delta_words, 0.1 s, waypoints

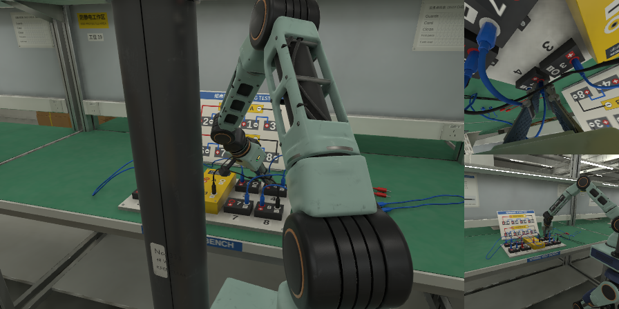R 110 442 888, 47 75 46, -70 0 71, 12. Base. Camera 1357, 0 37 93, 100 1 0

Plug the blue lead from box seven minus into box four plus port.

R right 1 down 15 tipaway 0 close 12 B500500500
